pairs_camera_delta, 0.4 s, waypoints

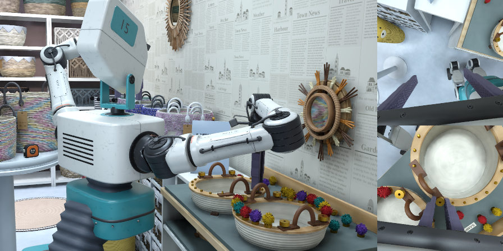R 217 188 1301, -2 99 14, 47 -12 88, 23. L -240 -117 1625, -2 99 14, 70 11 -70, 128. Base. Camera 1274, 2 -99 -14

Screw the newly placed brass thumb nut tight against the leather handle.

R: position x=+0 y=+0 z=+0 rotation rx=-0.2 ry=+10.6 rz=+1.5 grip=+15 | L: position x=+0 y=+0 z=+0 | base forward=+0 left=+0 turn_left=+0.0
